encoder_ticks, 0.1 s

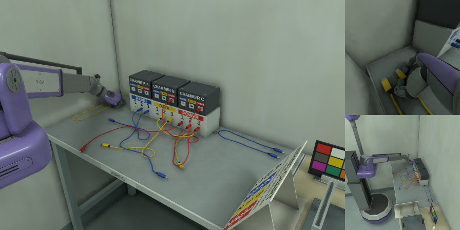R joints -43 68 299 -47 -47 131, 735 514 760, 36 46 -81, 67 -73 -11, 5, tips 18 30 104, 19 64 105, 6 37 87, -9 31 78, -18 32 70. Torso joints 714. Base. Camera -53 -734 1423, 62 63 -46, 70 -71 -2
1557,2827,299,1516,1516,3540,5,18,30,104,19,64,105,6,37,87,-9,31,78,-18,32,70,714,0,0,2048

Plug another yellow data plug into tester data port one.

1558,2821,300,1513,1531,3556,5,17,29,104,19,60,104,6,36,87,-9,32,77,-18,33,70,713,0,0,2048
